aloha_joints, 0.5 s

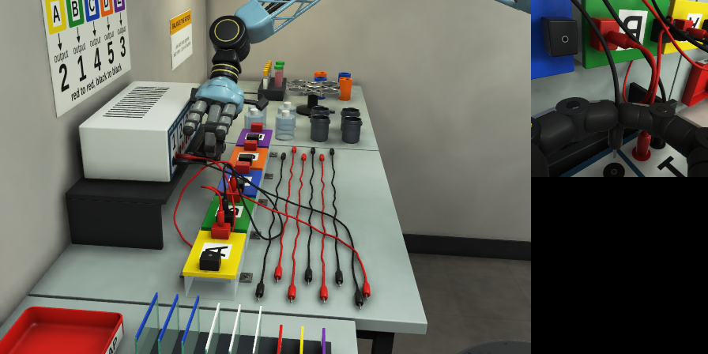R joints 18 69 51 82 -10 46 -95, 774 323 134, -17 60 -78, -31 72 63, 0, tips 0 -13 156, 30 126 156, 0 8 159, -30 126 156. Torso joints 579. Base. Camera 215 1235 550, 39 -83 -39, -90 -44 2
[0.313, 1.196, 0.885, 1.436, -0.182, 0.805, -1.665, 0.00, 0.000, -0.013, 0.156, 0.030, 0.126, 0.156, 0.000, 0.008, 0.159, -0.030, 0.126, 0.156, 0.579, 0.000, 0.000, 0.000]

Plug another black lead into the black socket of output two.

[0.308, 1.197, 0.887, 1.406, -0.180, 0.831, -1.665, 0.00, 0.000, 0.000, 0.148, 0.030, 0.126, 0.156, 0.000, -0.014, 0.144, -0.030, 0.127, 0.155, 0.579, 0.000, 0.000, 0.000]
